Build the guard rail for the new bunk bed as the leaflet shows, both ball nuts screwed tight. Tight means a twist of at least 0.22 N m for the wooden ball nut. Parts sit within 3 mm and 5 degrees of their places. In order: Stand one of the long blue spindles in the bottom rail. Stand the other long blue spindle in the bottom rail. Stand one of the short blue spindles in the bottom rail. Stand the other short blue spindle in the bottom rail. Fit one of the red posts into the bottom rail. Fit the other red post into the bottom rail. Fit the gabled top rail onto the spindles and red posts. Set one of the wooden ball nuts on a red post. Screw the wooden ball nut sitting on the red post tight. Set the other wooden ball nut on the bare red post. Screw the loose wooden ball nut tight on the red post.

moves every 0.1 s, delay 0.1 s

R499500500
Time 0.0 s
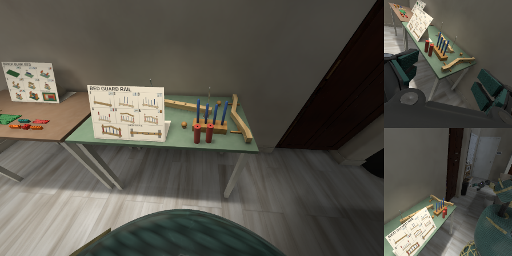C543 R621553306437532571574496567112e664590158

R499498500
R499495500e500496500
R499492500e500492500
R499488500e500488500
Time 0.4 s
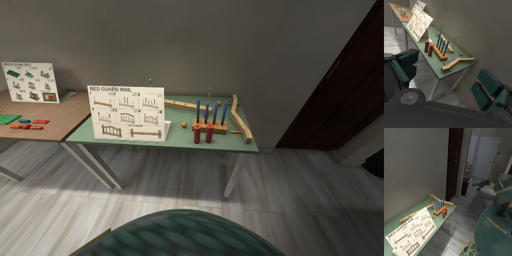C543 R621552306437532571574496567112e664590158

R499484500e500485500
R499481501e500481500
R499478500e500478500
R499474500e501477501
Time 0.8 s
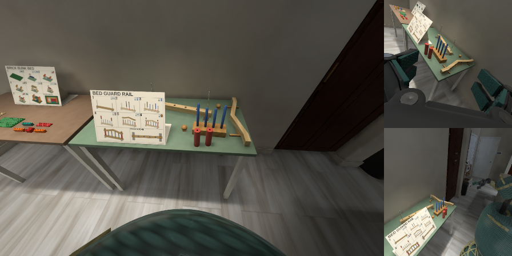C543 R621552306437532571574496567112e664591159

R499477500e501479501
R499482501e500483501
R500482500e499481500
R500477500e500478500
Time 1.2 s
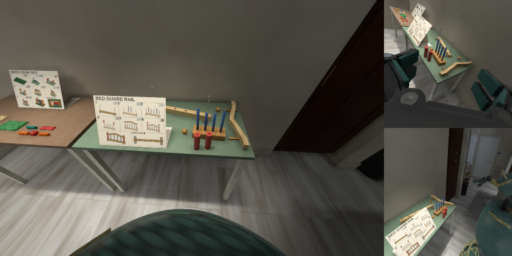C543 R621551306437532571574496567112e664590159

R499478500e500479500
R498480501e500480500
R499479500e500479500
R499480500e500481500
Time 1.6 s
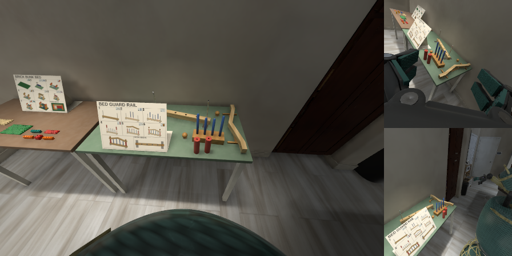C543 R621551306437532571574496567112e664590159

R499480500e500481500
R499480500e500480500
R499482500e500482500
R499482500e500482500
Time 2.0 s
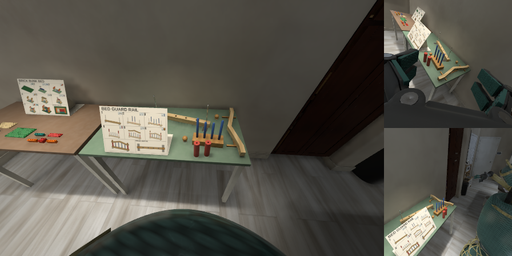C543 R621550305437532571574496567112e664590159

R499483501e500482500
R499482501e500483500
R499479500e500480500
R499478500e500479500
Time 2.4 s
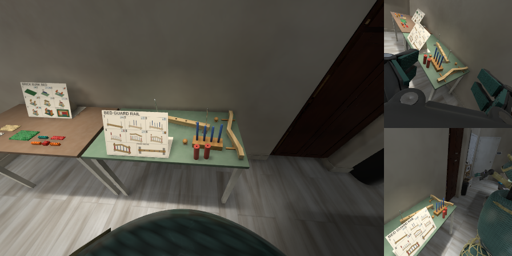C543 R621551306437532571574496567112e664590159

R499480500e500480500
R499481500e500481500
R500483500e500483500
R499485500e499484499
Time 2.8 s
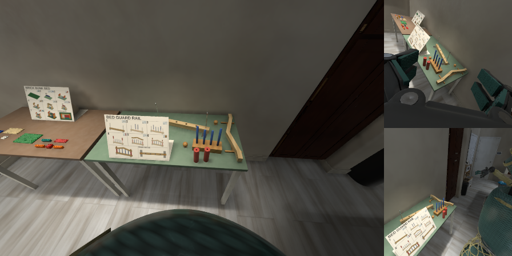C543 R621550306437532571574496567112e664590159

R499481500e499480500
R499477500e500478501
R499477500e500478501
R499478501e500478500
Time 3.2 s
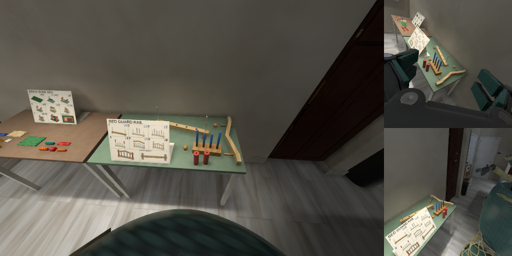C543 R621551305437532571574496567112e664590159

R499478500e500478500
R499478500e500479500
R499478500e500479500
R499478501e500478500
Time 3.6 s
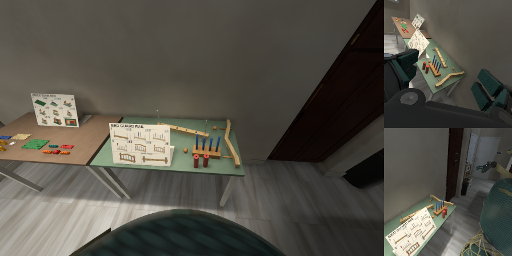C543 R621551306437532571574496567112e664590159

R499480500e499478499
R499483500e499480498
R499486500e499485499
R499490500e500491501
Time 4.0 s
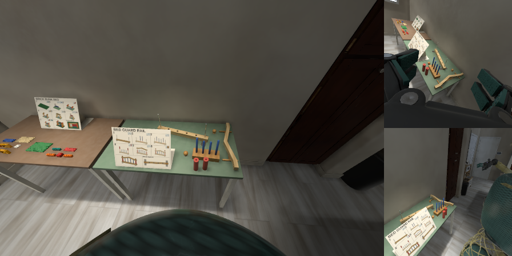C543 R621552306437532571574496567112e664590159

R499495500e500496501
Re500498500
R500498500
hold
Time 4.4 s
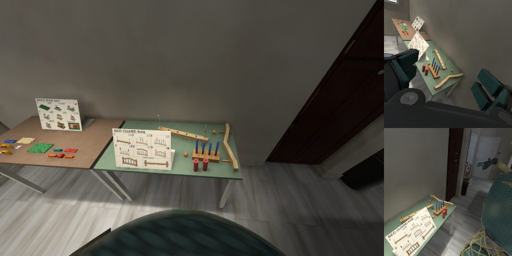C543 R621553305437532571574496567112e664590158

hold
hold
B500500502
B501500510
B502500522
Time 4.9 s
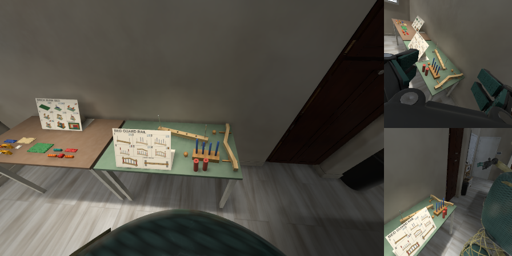C543 R621552305437532571574496567112e664590158

R498500503 B502500533
R498500504 B503500544
B504500554
R497499502 B505500562
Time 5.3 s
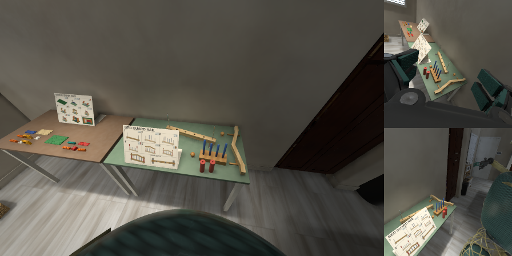C543 R621552306437532571574496567112e664590159

B505500569
R497500502 B506500574
B506500577
B506500578
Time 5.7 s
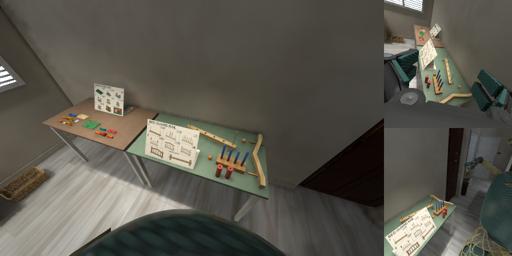C543 R620552306437532571574496567112e663589159

B506500578
B506500574
B505500568
B505500561
